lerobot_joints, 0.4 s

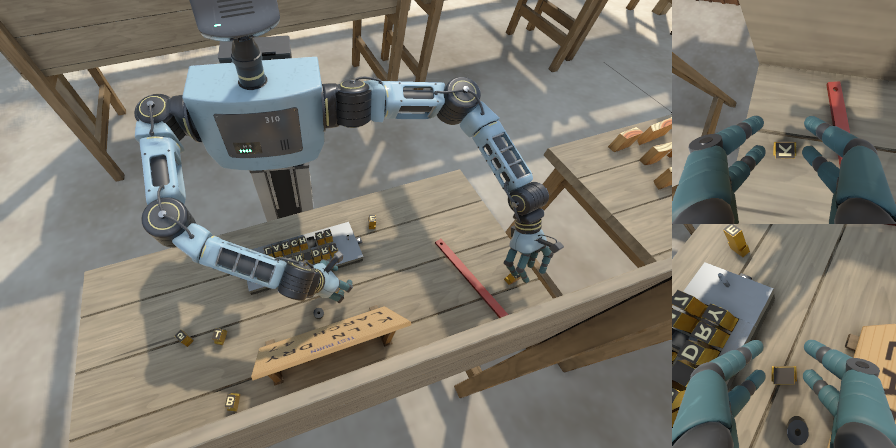R joints 76 -1 -97 65 -68 63 -159, 405 158 929, -32 44 -84, 81 59 0, 41, tips 19 -29 131, 19 29 131, -19 29 131, -19 -29 131. L joints 106 96 -126 75 -86 37 -91, 446 682 946, 51 19 -84, 34 -94 0, 41, tips 19 29 131, 19 -29 131, -19 -29 131, -19 29 131. Torso joints 761. Base. Camera 780 124 1791, -54 5 -84, 11 99 -1
{"right_j1.pos": 76.5, "right_j2.pos": -0.8, "right_j3.pos": -97.2, "right_j4.pos": 64.8, "right_j5.pos": -67.9, "right_j6.pos": 63.1, "right_j7.pos": -159.3, "right_grip.pos": 37, "right_thumb_x.pos": 18.6, "right_thumb_y.pos": -28.9, "right_thumb_z.pos": 131.3, "right_index_x.pos": 18.6, "right_index_y.pos": 28.7, "right_index_z.pos": 131.0, "right_middle_x.pos": -18.6, "right_middle_y.pos": 29.2, "right_middle_z.pos": 131.1, "right_ring_x.pos": -18.6, "right_ring_y.pos": -29.0, "right_ring_z.pos": 131.2, "left_j1.pos": 106.3, "left_j2.pos": 95.5, "left_j3.pos": -126.0, "left_j4.pos": 75.2, "left_j5.pos": -86.1, "left_j6.pos": 37.3, "left_j7.pos": -90.8, "left_grip.pos": 37, "left_thumb_x.pos": 18.6, "left_thumb_y.pos": 28.7, "left_thumb_z.pos": 131.3, "left_index_x.pos": 18.6, "left_index_y.pos": -28.9, "left_index_z.pos": 131.3, "left_middle_x.pos": -18.6, "left_middle_y.pos": -28.7, "left_middle_z.pos": 131.4, "left_ring_x.pos": -18.6, "left_ring_y.pos": 28.9, "left_ring_z.pos": 131.2, "t1.pos": 761.2, "forward.pos": 0.0, "left.pos": 0.0, "turn_left.pos": 0.0}

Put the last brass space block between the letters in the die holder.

{"right_j1.pos": 73.4, "right_j2.pos": -2.1, "right_j3.pos": -98.3, "right_j4.pos": 61.4, "right_j5.pos": -68.8, "right_j6.pos": 61.8, "right_j7.pos": -162.0, "right_grip.pos": 15, "right_thumb_x.pos": 18.6, "right_thumb_y.pos": -15.7, "right_thumb_z.pos": 131.3, "right_index_x.pos": 18.6, "right_index_y.pos": 16.7, "right_index_z.pos": 131.0, "right_middle_x.pos": -18.6, "right_middle_y.pos": 17.2, "right_middle_z.pos": 131.1, "right_ring_x.pos": -18.6, "right_ring_y.pos": -17.0, "right_ring_z.pos": 131.2, "left_j1.pos": 106.3, "left_j2.pos": 95.5, "left_j3.pos": -125.9, "left_j4.pos": 75.2, "left_j5.pos": -86.1, "left_j6.pos": 37.3, "left_j7.pos": -90.8, "left_grip.pos": 38, "left_thumb_x.pos": 18.6, "left_thumb_y.pos": 28.8, "left_thumb_z.pos": 131.3, "left_index_x.pos": 18.6, "left_index_y.pos": -29.5, "left_index_z.pos": 131.3, "left_middle_x.pos": -18.6, "left_middle_y.pos": -29.0, "left_middle_z.pos": 131.4, "left_ring_x.pos": -18.6, "left_ring_y.pos": 29.2, "left_ring_z.pos": 131.2, "t1.pos": 761.3, "forward.pos": -0.1, "left.pos": 0.0, "turn_left.pos": 0.0}
